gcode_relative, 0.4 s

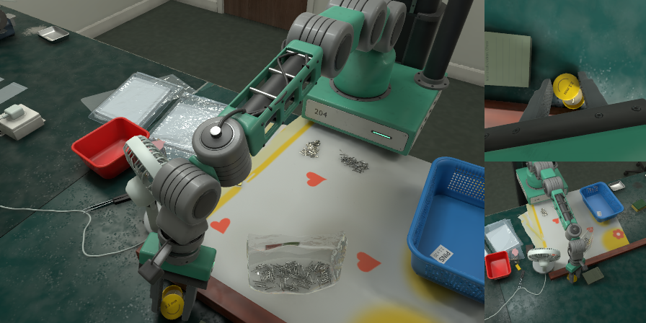R 793 -39 21, 24 -6 -97, 37 -92 15, 43. Camera 995 249 681, -60 -41 -69, -56 83 -1

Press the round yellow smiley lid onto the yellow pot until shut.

G91 G1 X-0.7 Y-1.6 Z9.5 A0.6 B-0.4 C-1.5 S40.4
